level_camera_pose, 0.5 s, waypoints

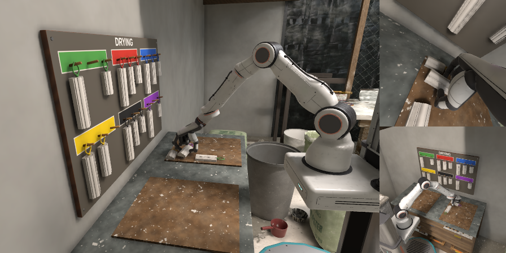R -31 579 1241, -1 100 2, -93 -2 37, 24, tips 23 35 156, 23 99 158, 9 62 92, -14 58 82, -31 58 75. Base. Camera 1382, 0 32 95, 100 1 0
R492645560499600502407498537024t500500500i500500500m500500500r500500500l500500500 B500500500

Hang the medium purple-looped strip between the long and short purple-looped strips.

R489633562487597520403483519010t501508497i501492495m500503497r499502497l500501498
